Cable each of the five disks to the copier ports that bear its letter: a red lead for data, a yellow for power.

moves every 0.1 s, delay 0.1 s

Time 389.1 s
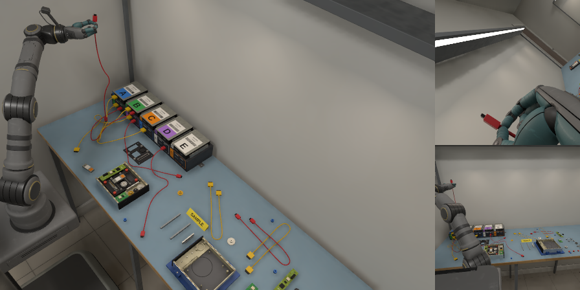C546 R405656546570485570571500429000t515530591i516542592m506537555e364687457

hold
hold
hold
hold
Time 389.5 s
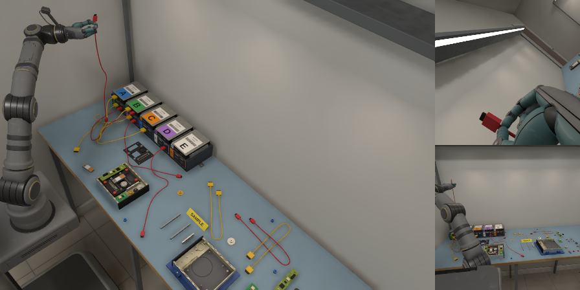C546 R405656546570485570571500429000t515530591i516542592m506537555e364687457

R502499500
R504499502500499500500
R506500504501497501500
R508500507501495501500
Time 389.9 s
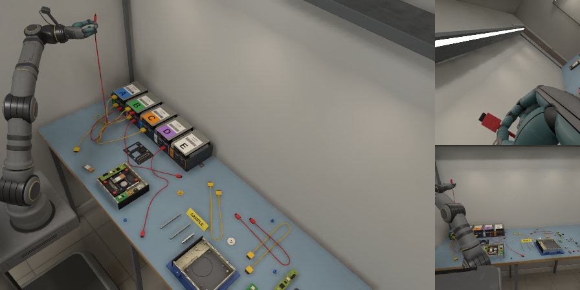C546 R405656546570485570571500430000t515530591i516542592m506537555e364688458

R511500509502492502500
R513502512503490503500
R515506513503489503500
R513515511
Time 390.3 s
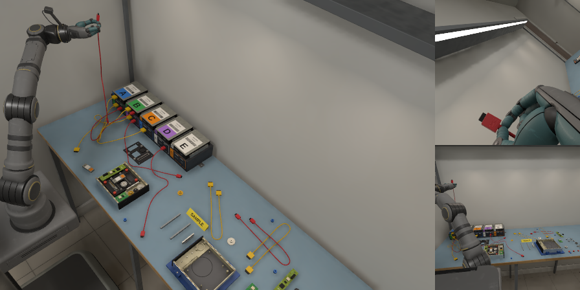C546 R407656549565484574575502434000t515530591i516542592m506537555e365687457

R508525507
R504532502
R500535498
R496535493
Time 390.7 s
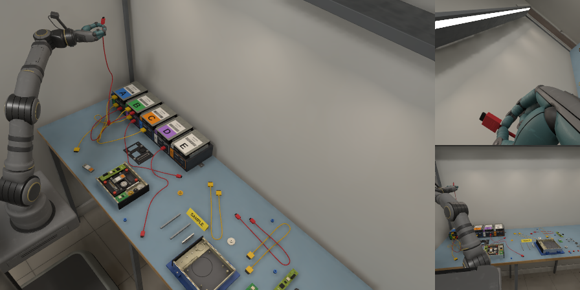C546 R410662552560484578580505440000t515530591i516542592m506537555e367686455

R492534489
R488532484t500505497
R485531481t500506497i501494496m500500499
R481534477t500507496i501493495
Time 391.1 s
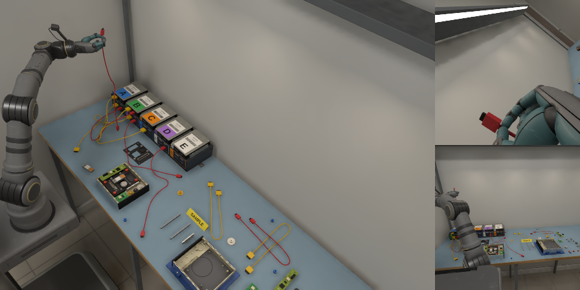C546 R408673550560484578580505440000t515530591i516542592m506537555e367684451

R477539472t500508496i501492495
R474544468t500509496m500500499
R473548464t499510495i500491494
R473549461
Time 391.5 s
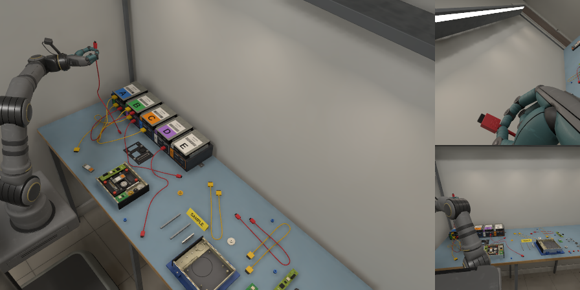C546 R401684542560484579580505440000t516530591i517542592m506537554e365681446

R474551460t500509495
R475551459
R476551458
R479551456
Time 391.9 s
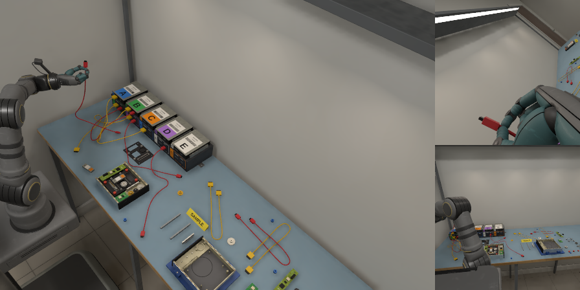C546 R393699531560484579580505440000t516530591i517542592m506537553e362679440

R480551456
R484551454
R488551454
R495551453
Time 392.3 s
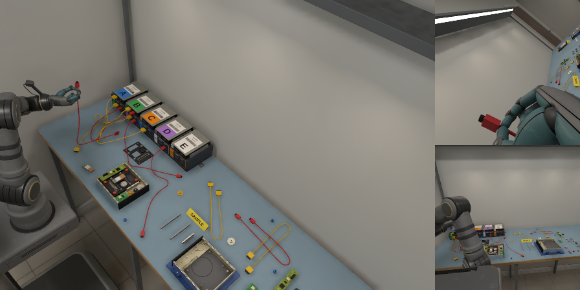C546 R386714518560484579580505440000t516530591i517542592m506537553e361678438

R503551455
R517552462
R529552472
R540552487499500502500
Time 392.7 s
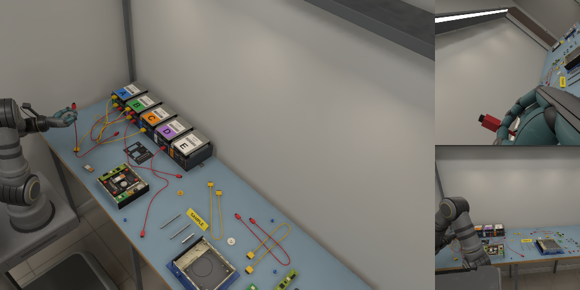C546 R385730504560484579580505440000t516530591i517542592m506537553e360679440

R545551499497500504500
R545550508492500509500
R543549514487501513500
R540546517482500518500
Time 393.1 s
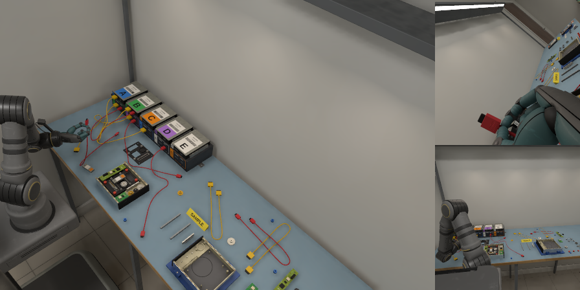C546 R397745502560487579580506440000t516530591i517542592m506537553e364683450

R537543519479500521500
R534540519476500524500
R532538519475500526500
R530536520474500527500
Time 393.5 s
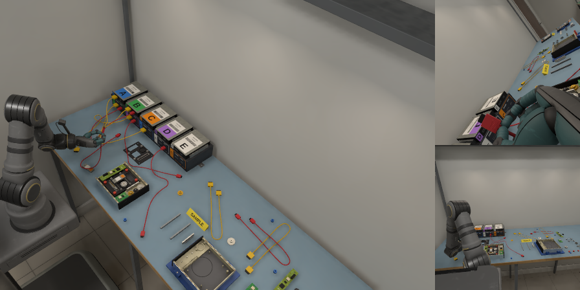C546 R409760507561514578578509438000t516530591i517542592m506537553e369684452

R529535521474499527500
R529534522474499527500
R529533523474498527500
R530532525475496527500
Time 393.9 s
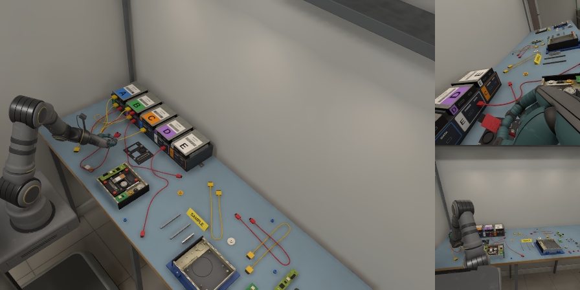C546 R417772513552550569574513435000t516530591i517542592m506537553e374685451

R530531526477492527500
R530529526481487526500
R530527525486482525500
R529522524492478522500
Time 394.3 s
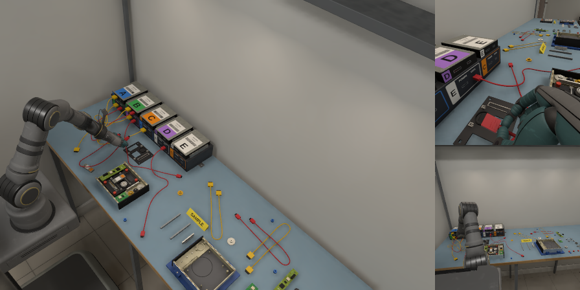C546 R425783520531578555574517435000t516530591i517542592m506537553e382689455

R528518523497477520500
R525513520500481515500
R521509518502485510500
R518506515502490506500
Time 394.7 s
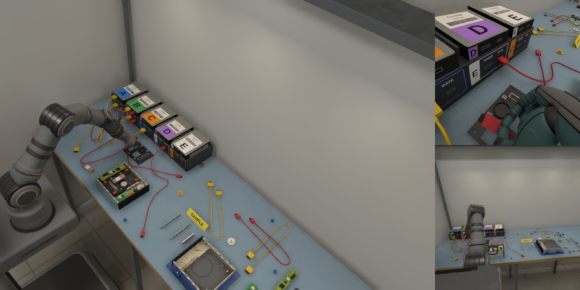C546 R433790527501585553581530450000t516530591i517542592m506537553e393695454

R515504513502492504500t500508496i501492495
R511503510t500506497i501494496m500501499
R508502506501496502500t500505498i501495497m500501500
R504501503501498501500m500500501
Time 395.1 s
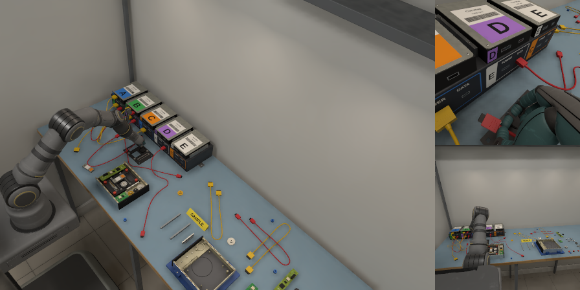C546 R437791532491584554584536458000t515530591i516542592m506538553e399699454

hold
hold
Ri498496497m500500501
hold
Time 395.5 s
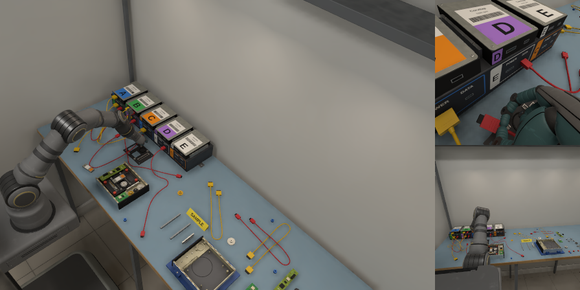C546 R438792533489583554584537460000t516530591i519541592m506538554e400700454

hold
hold
hold
R499499500
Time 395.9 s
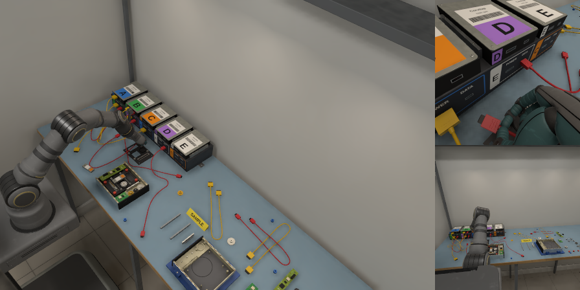C546 R438792533490583554584537460000t515530591i517542592m506538554e400700454

hold
hold
hold
R500500500
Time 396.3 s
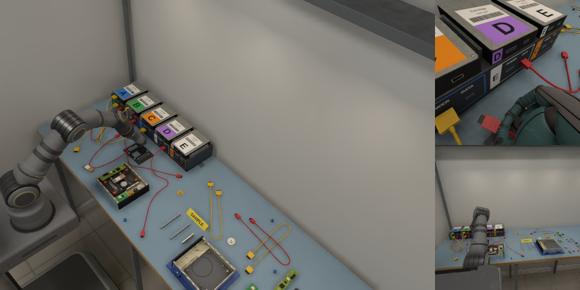C546 R438792533490583554584537460000t515530591i517542592m506538554e400700454

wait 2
R503500502500501500500
R506500503500502500500
R511500507500504500500
R514500510500505500500
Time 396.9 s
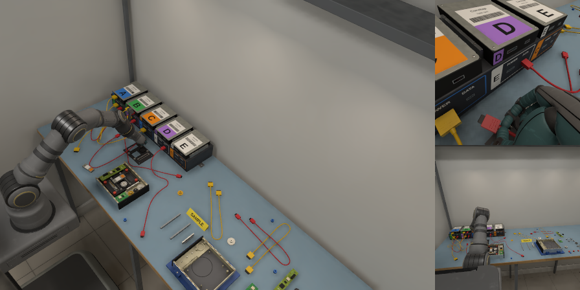C546 R439792533490583554583537459000t515530591i517542592m506538554e400700454

R514500510500505500500
R512500509
R508500506
hold
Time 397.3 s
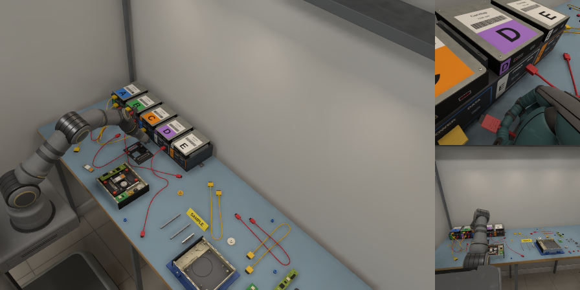C546 R443792536493583555581537455000t515530591i517542592m506538554e401704457

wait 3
R501499500
hold
R502498500
R503498501
